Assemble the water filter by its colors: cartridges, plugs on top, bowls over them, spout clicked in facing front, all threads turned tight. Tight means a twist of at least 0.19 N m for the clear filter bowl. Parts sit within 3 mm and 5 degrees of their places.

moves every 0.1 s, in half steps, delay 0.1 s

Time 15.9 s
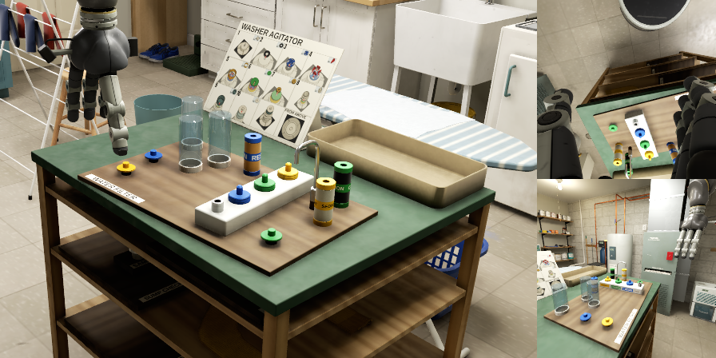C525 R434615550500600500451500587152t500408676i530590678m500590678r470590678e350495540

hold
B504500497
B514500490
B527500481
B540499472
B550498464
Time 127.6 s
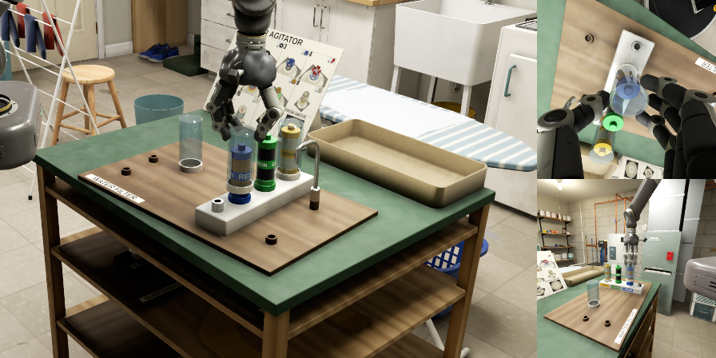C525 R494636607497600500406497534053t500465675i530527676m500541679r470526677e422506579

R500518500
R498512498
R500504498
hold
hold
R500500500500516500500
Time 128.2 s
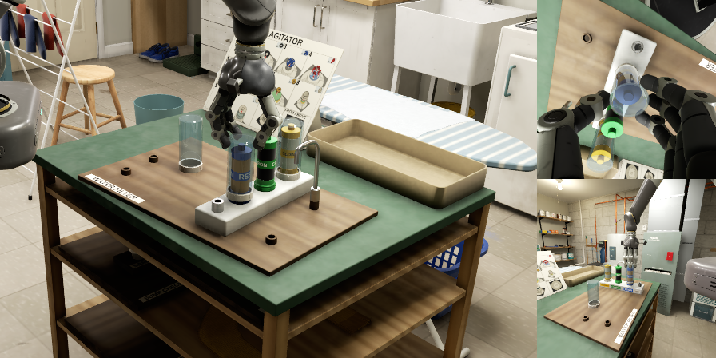C525 R494639606497600501406497534052t500465675i530528676m500541679r470526676e424507580

R500500498500538500500
R500500498500564500500
R500502498500586502500
R497502496500602500500e487500526
R498500498500608500500
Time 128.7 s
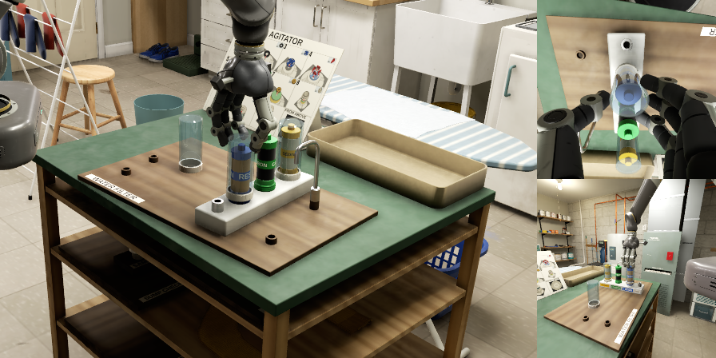C525 R494639606497600502431497572052t500465675i530527676m500541679r470526676e423507582

R496500499500610500500
R496502501500608500500
R496502503500606500500e482502533
R496500503500606500500
R497500504500606500500
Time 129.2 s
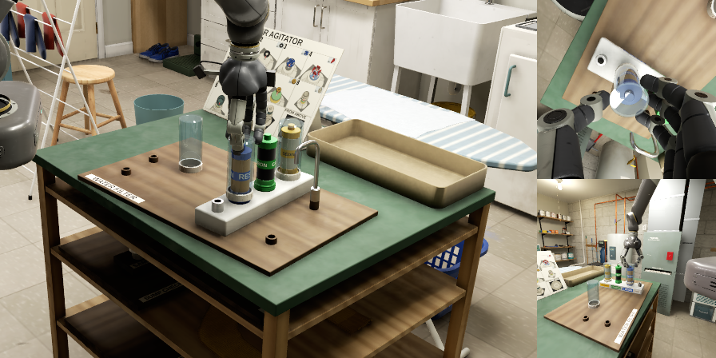C525 R493639606501600503536497593052t500465675i530527676m500541679r470526676e417507591

R499502504502608500500e483508539
R499502504502610500500
R499500504500610500500
R501502504500610500500
R503502504500612500500e481522555
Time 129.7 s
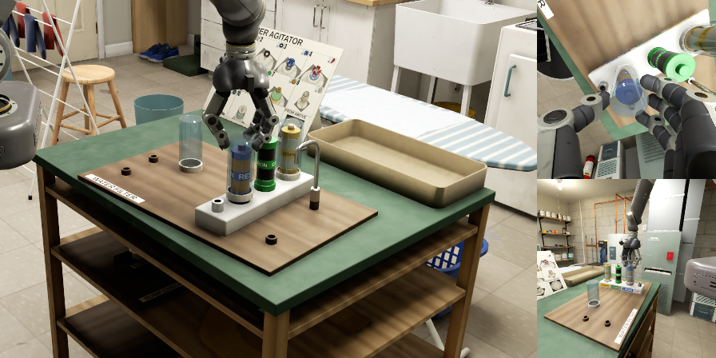C525 R492639606503600501599497516052t500465675i530527676m500541679r470526676e412510602

R503500504500612498500
R503502504500614498500
R504502503500616500500
R504502501500616500500e486546564
R504502501498616500500
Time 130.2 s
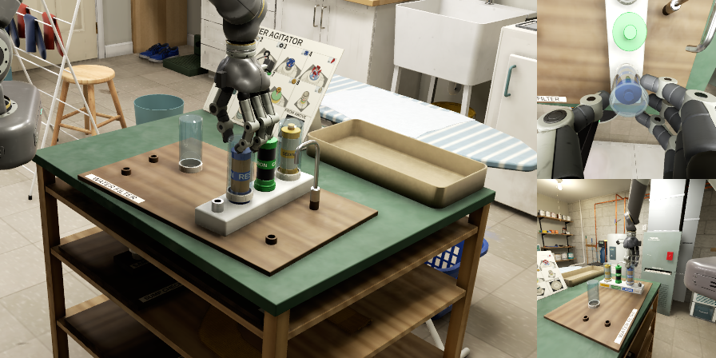C525 R492640607502600498568497427052t500465676i530527676m500540679r470526676e409516615

R504502499498616500500
R504502499500616498500
R504502497500616498500
R504500497500616500500
R503502496498616502500e500568548
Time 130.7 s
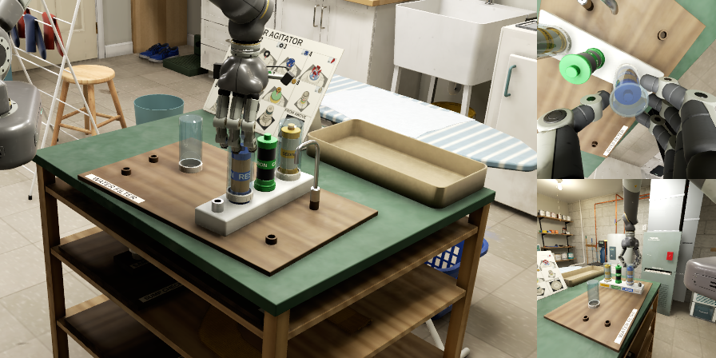C525 R493640608500600497465497406052t500465676i530527676m500541679r470526676e406531631

R501502496498616500500
R501500496500616500500
R499500496500614500500
R497502496500608502500
R496500497500594502500
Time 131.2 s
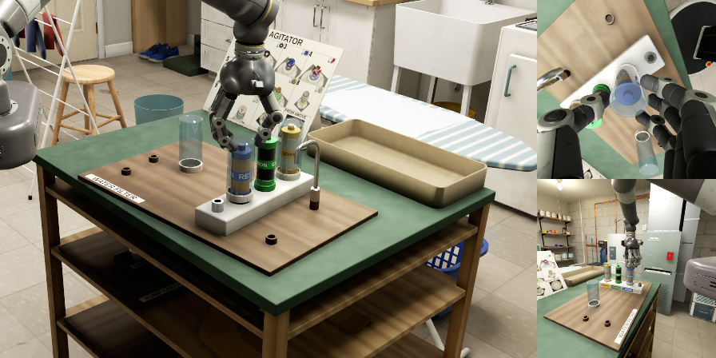C525 R494640607497600500400497499052t500465676i530527676m500540679r470526676e406552643

R496500499500568500500
R496500499500542500500i500497500
R496500501500520502500
hold
hold
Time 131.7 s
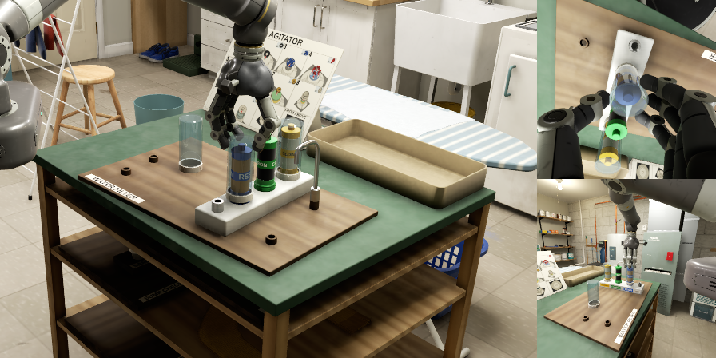C525 R494640606498600501411497545052t500464676i530527677m500540679r470526676e406558645

Rt500511497i500498499m500486497
Rt500503500i500499500m500497500r500499500
Rt500499500i500501500m500501500r500501500
Rt500498500i500503500m500503500r500503500
R498502500t500497500i500504500m500504500r500505500
Rt500496500i500508501m500505500r500508501
Rt500493500i500512501r500513501
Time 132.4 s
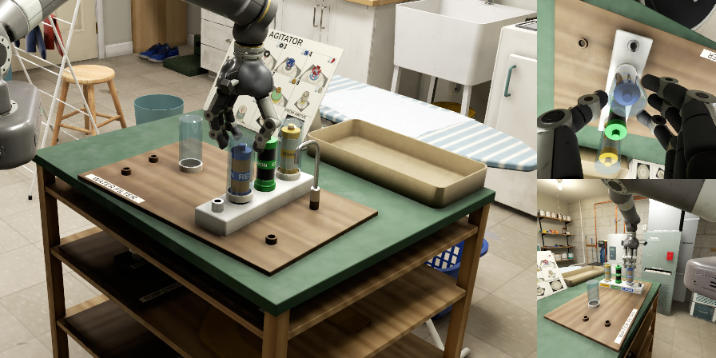C525 R494640607497600501411497545060t500460676i530530677m500543679r470529676e406558645

Rt500493499i500511501m500501499
Rt500496500m500497500r500508501
Rt500499500m500497500
R500500500500496500500i500502500
R500500500500486500500t500501500r500501500
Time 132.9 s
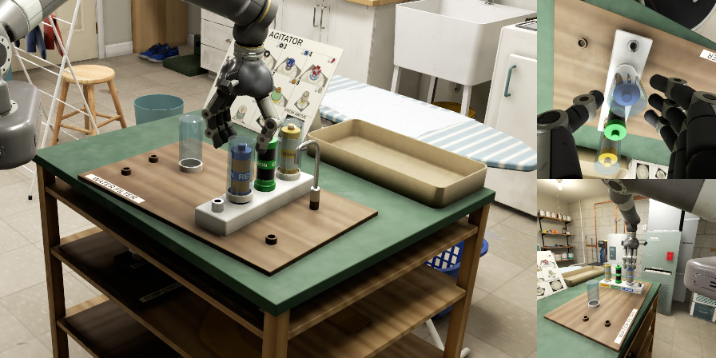C525 R493640607497600501410497543065t500455676i530541678m500543679r470541678e406557645

R500500500500470500500r500501500
R500500498500446500500
R500498498500422500500
R500498500500402500500e497450478
R500500500500392500500
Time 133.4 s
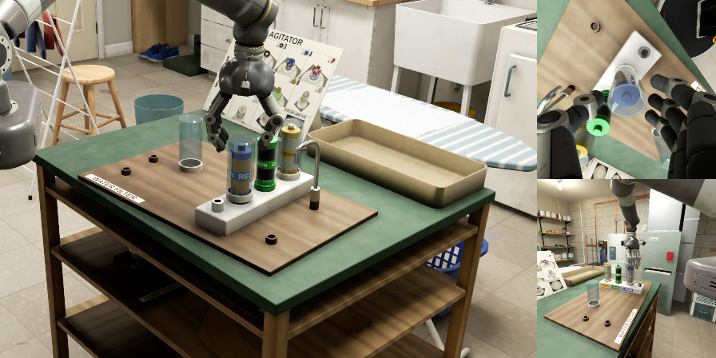C525 R493640606497600499401497485065t500455676i530542678m500543679r470542678e406548641

R500500500500388500500
R500498500500388500500
R498498500500386498500
R498500500500386498500
R500500500500388500500
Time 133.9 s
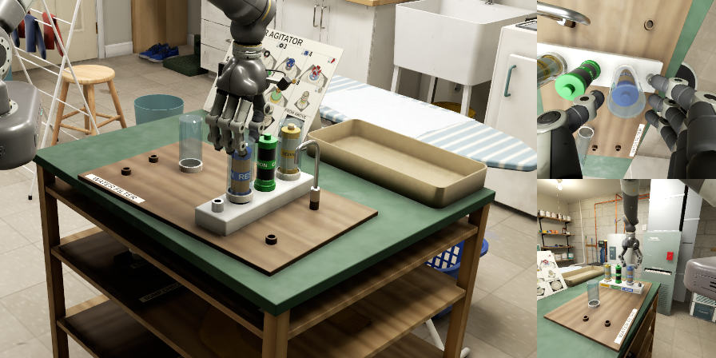C525 R493640606499600497457497410065t500455676i530542678m500543679r470542678e406534633

R500498500500388500500e508450453
R500498498500386500500
R498500500500386500500
R500500500500388500500
R500498498500388500500
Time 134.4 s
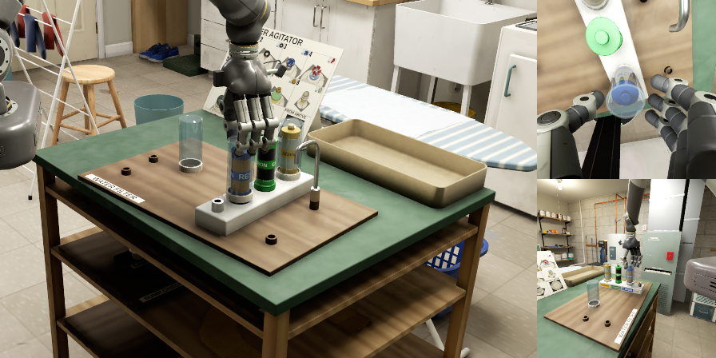C525 R493640607502600498560497420065t500455676i530542678m500543679r470542678e408519619

R500498498500386500500
R498500500500386500500e516474450
R500500500500388500500
R500500500500388500500
R500498498500390500500
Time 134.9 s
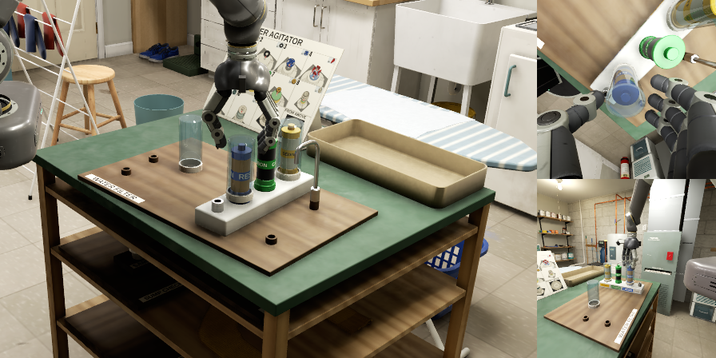C525 R493640607503600501596496526065t500455676i530542678m500543679r470542678e414510600

R500498498500392502500
R500500500500392502500e520494465
R502500500500392500500
R500500500500392500500
R500500498500392500500
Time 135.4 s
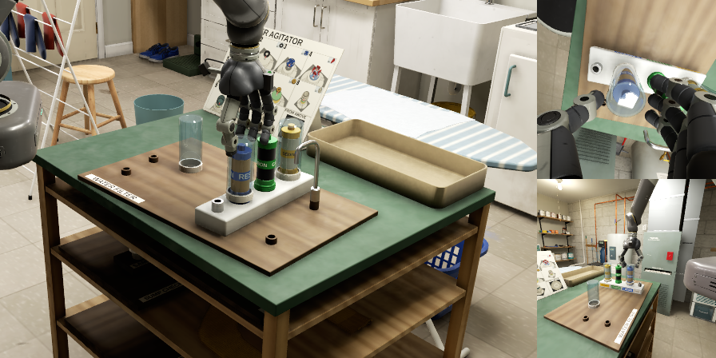C525 R493640607500600503526497596065t500455676i530542678m500543679r470542678e419507590

R502500500500392500500
R502500500500392500500e515500478
R500500500500394502500
R498500500500394502500
R500500500500406500500
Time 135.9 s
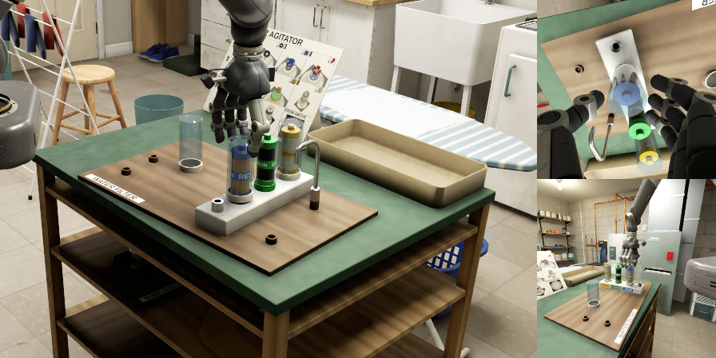C525 R493640607497600502439497579065t500455676i530542678m500543679r470542678e422507584

R502500500500424500500t500502500i500498500m500497499r500498500
R500500500500448500500t500511500i500489500m500489499r500490500
R500500500500468500500t500503500i500499500m500498500r500498500
R500500500500484500500t500508499i500497500m500497500r500497500
Rt500512497i500497499m500493499r500496499
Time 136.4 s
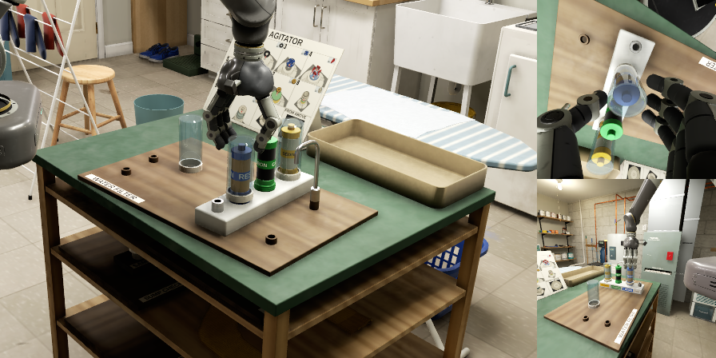C525 R493640607497600500406497535057t500460676i530537678m500540678r470537678e425507580

Rt500516495i500493498m500490497r500493498
Rt500514496
R500498498500514500500t500517496i500492499m500484497r500492499
R500498498500530500500
R500498498500558500500i500495500m500482498r500495500e490498515
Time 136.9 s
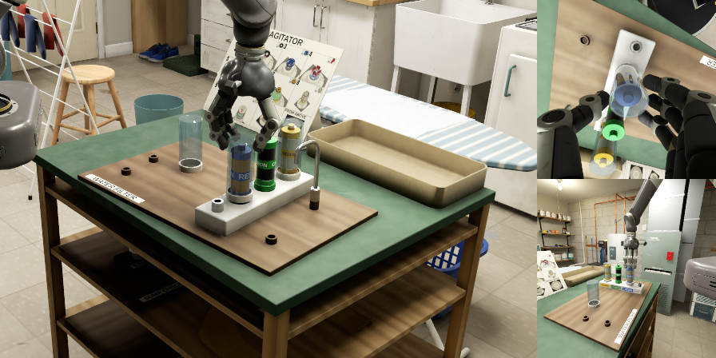C525 R494640606497600501409497541053t500464675i530530676m500541678r470529676e425508579

R498498498500584500500t500517496i500495500m500479497r500496500
R496498499500600498500t500517496m500478496r500496499
R496498499500608498500
R496500499500610500500t500518495e480498531
R496500501500610500500
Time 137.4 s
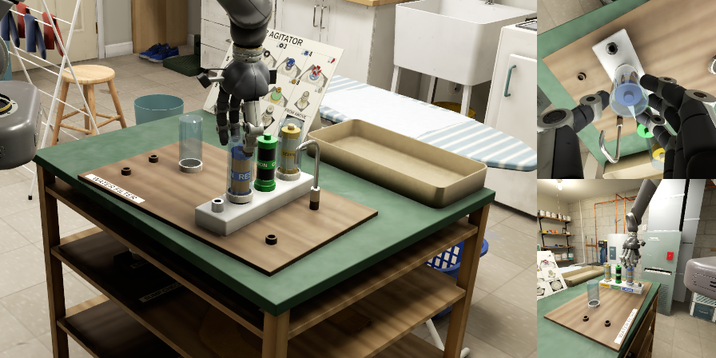C525 R493640606499600504482496598053t500464675i530527677m500541678r470526676e421507586

R496500501498610500500
R498500500500612500500
R498500502500612500500
R498500502498610500500e477508543
R499500504498610500500
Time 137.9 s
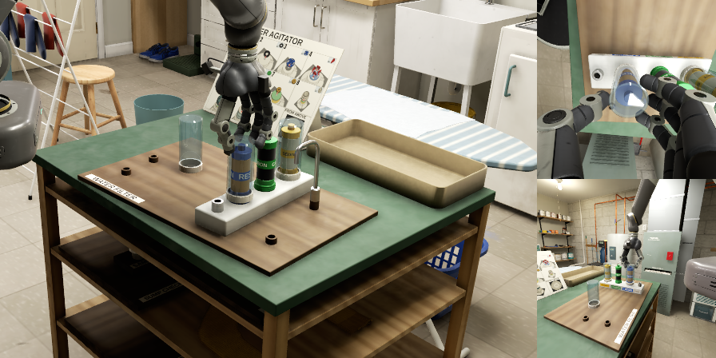C525 R493640606502600503570497571053t500464675i530527677m500541678r470526676e417507593

R501500504500612500500
R501500504500612500500
R501500504498610500500e479522557
R503500504498612500500
R503500504500614500500
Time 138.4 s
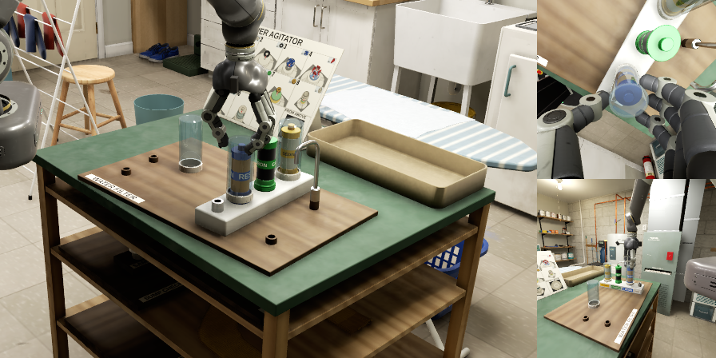C525 R492641607503600499593497463053t500464675i530527677m500540678r470526676e410513609

R504500501500616500500
R504500501500616500500e486546564
R504500501500616500500
R506500499500616500500
R506500497500616502500
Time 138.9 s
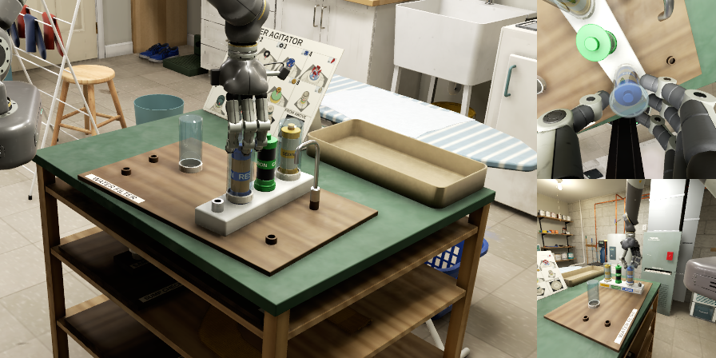C525 R493641608502600497520497402053t500464675i530527677m500541678r470526676e407522622

R504500497500616502500
R504500497500618500500
R503500496500618500500e498568549
R503500496500616500500
R501500496500616500500
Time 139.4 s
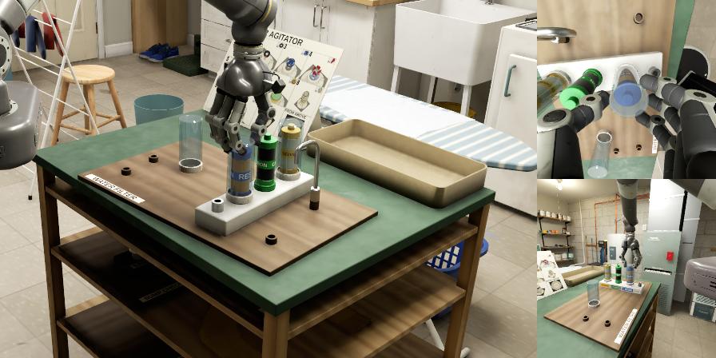C525 R494641607498600498421497439053t500464675i530527677m500541678r470526676e406538636

R501500494500614500500
R499500494500608500500
R497498496500592500500
R496498499502568500500
R496498499502542500500
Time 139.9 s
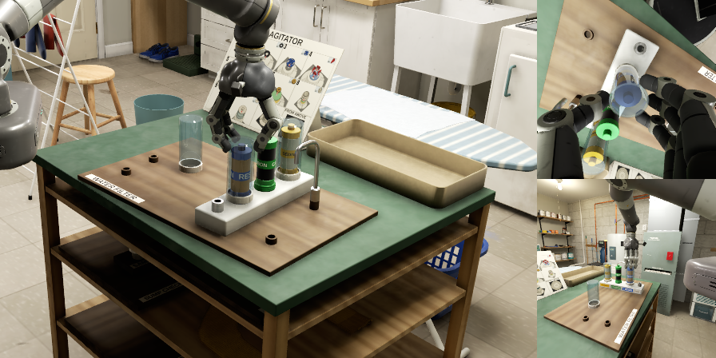C525 R494641606497600501407497536053t500464675i530527677m500540678r470526676e406556645

R498498500500520500500
R498498500
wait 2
Rt500512498m500486498r500499500
Rt500503500i500499500m500497500r500499500
Rt500499500i500501500m500501500r500501500
Rt500498500i500503500m500502500r500503500
R498500500t500497500i500504500m500504500r500504500
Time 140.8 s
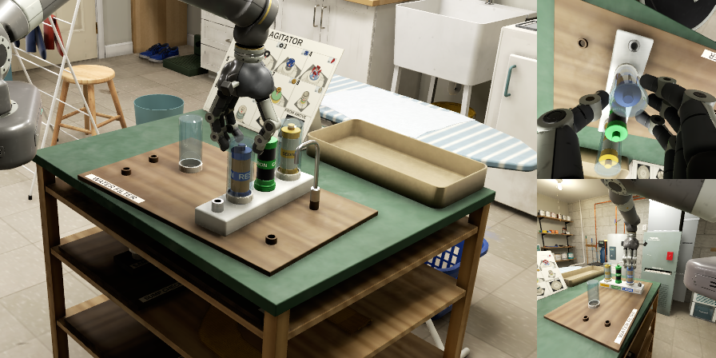C525 R494641606497600501410497544055t500463676i530527677m500541679r470526676e406558645

Rt500496499i500508500m500505499r500508500
Rt500493500i500512501r500512501
Ri500511501m500501500r500511502
Rt500497500m500497500r500508501
Ri500504500
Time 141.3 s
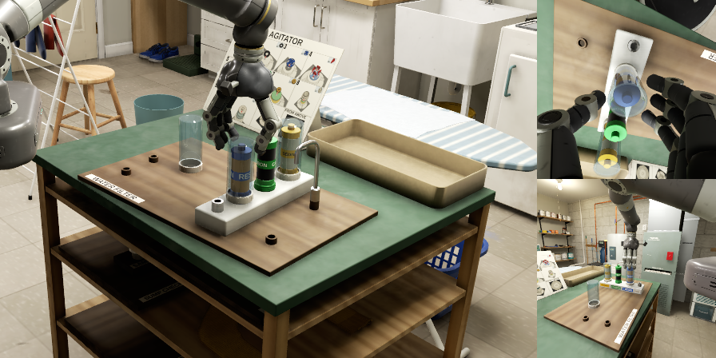C525 R494641607497600501410497544067t500455676i530540678m500546678r470539678e406558645

R500500500500496500500i500502500r500502500
R500500500500486500500
R500500498500470500500r500501500
R500500498500446500500
R500498500500422500500
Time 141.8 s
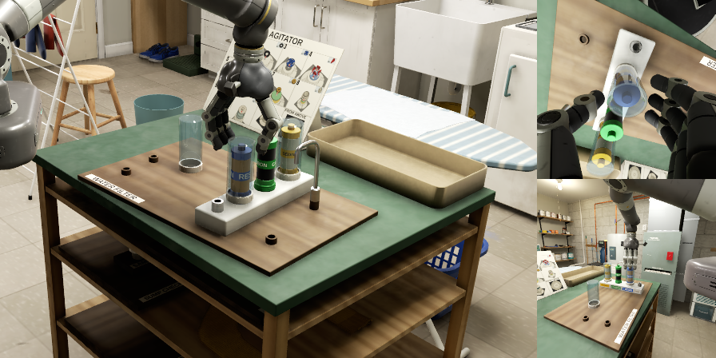C525 R494641606497600501406497533065t500455676i530542678m500543678r470542678e406556645

R500498500500404500500
R500500500500392500500
R500500500500388500500e498444470
R500498500500386500500
R500498500500386500500
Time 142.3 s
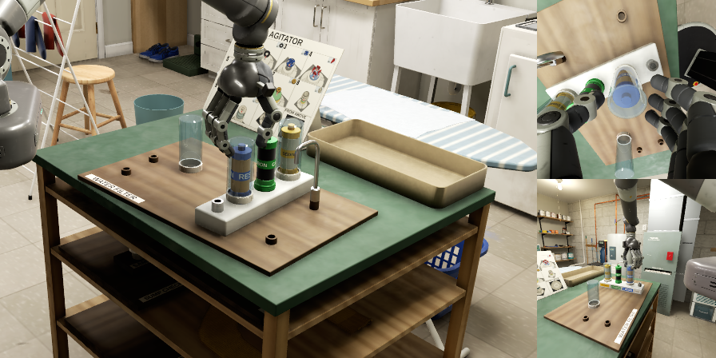C525 R494641606498600498423497437065t500455676i530542678m500543678r470542678e406538635

R500498500500388500500
R498500498500388500500
R498500500500388498500
R500498500500386498500e506450451
R500498498500386500500
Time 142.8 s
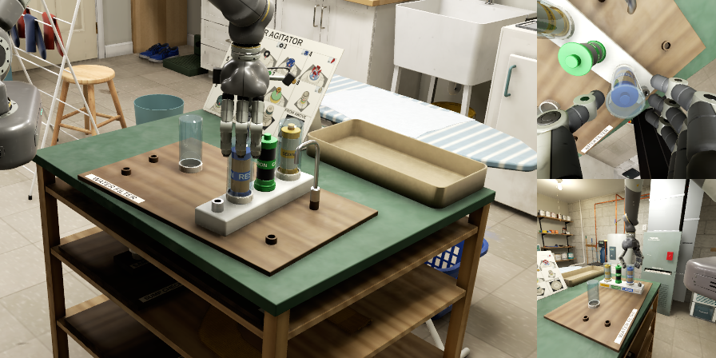C525 R494641607501600497510497401065t500455676i530542678m500543678r470542678e408525624

R500500500500388502500
R500500500500388500500
R500498498500386500500
R498498498500386500500e515474448
R500500498500388500500
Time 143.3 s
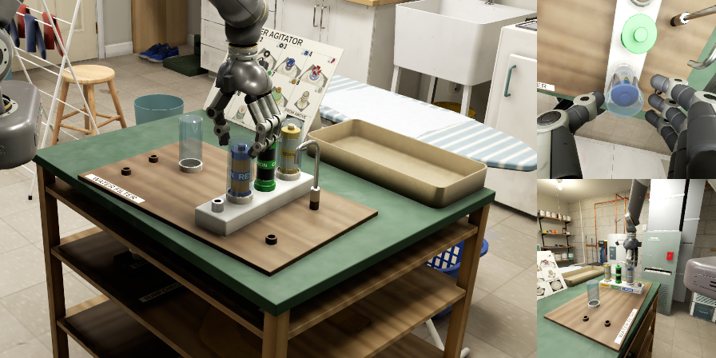C525 R494641606503600499596497473065t500455676i530542678m500543678r470542678e412512606

R500500500500388500500
R500500500500390502500
R500500498500392502500
R500500500500392500500e517492463
R500498500502392500500
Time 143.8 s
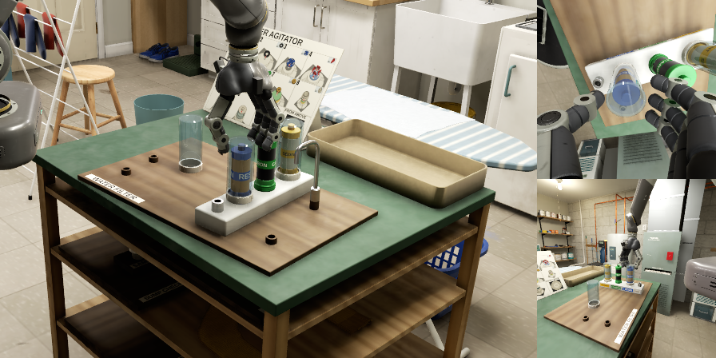C525 R493641606502600502578497563065t500455676i530542678m500543678r470542678e417509595

R500500500500392500500
R502500498500394500500
R500500500500394502500e515500476
R500500500500392500500
R500500502500392500500
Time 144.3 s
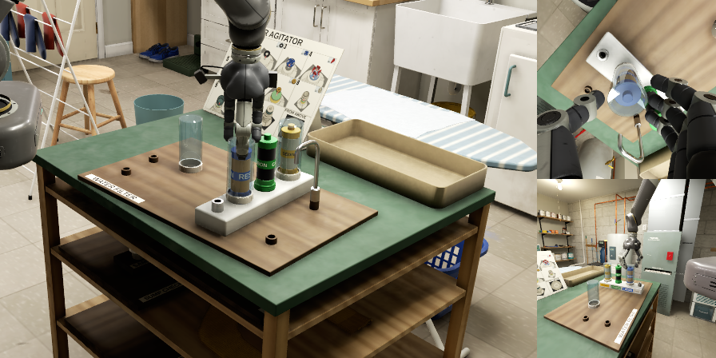C525 R493641606499600503475497597065t500455676i530542678m500543678r470542678e422507585

R500498500500394500500
R500500498500406500500
R500500500500424500500t500502500i500498500m500497500r500498500
R500500502500448500500t500511500i500489500m500489500r500489500
R500500502500468500500t500503500i500499500m500498500r500498500
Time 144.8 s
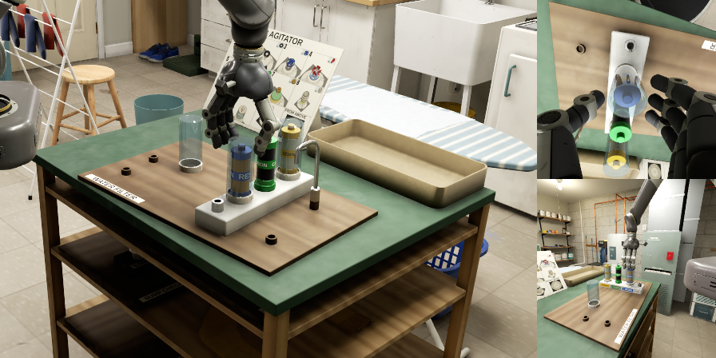C525 R493641606497600501413497549064t500455676i530542678m500543678r470542678e425508580

R500500500500484500500t500509498i500496499m500496499r500496499
R502500498t500513497i500496499m500494498r500496499
Rt500517496i500492499m500490498r500493499
Ri500494499r500494499
R500498500500512500500t500517496i500492499m500484498r500492499e497500508
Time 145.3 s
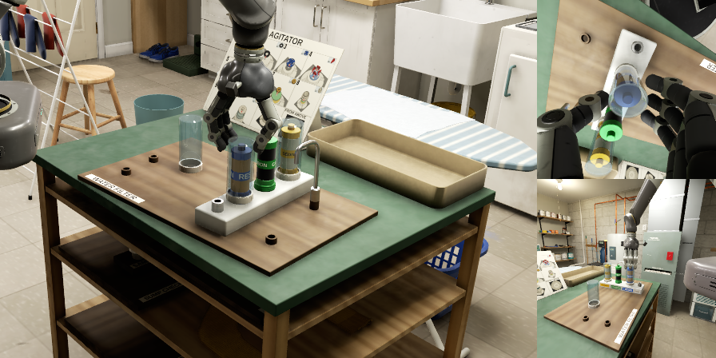C525 R494641606497600500406497534053t500464675i530534677m500540678r470534677e425508579

R500498498500530500500t500517496i500493499m500483497r500493499
R500500498500558500500m500481497
R498500498500584500500t500518495i500496499m500479496r500495499
R498500498500598500500
R498500498500606500500e482498529
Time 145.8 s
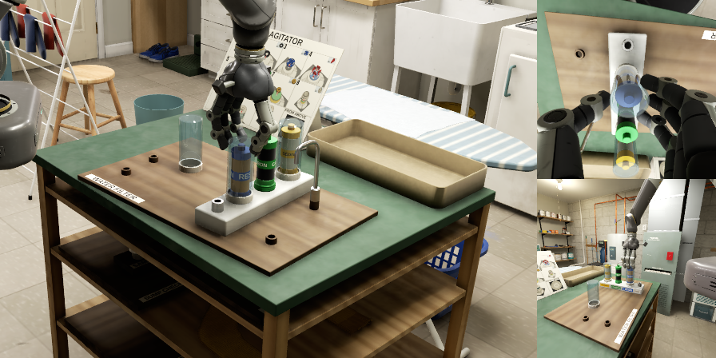C525 R494641606497600502435497576052t500466675i530528676m500541678r470528676e424508583

R496500499500610500500
R496500501500610500500
R498500500500610500500
R498500502498610500500
R498500502498610500500e479504541
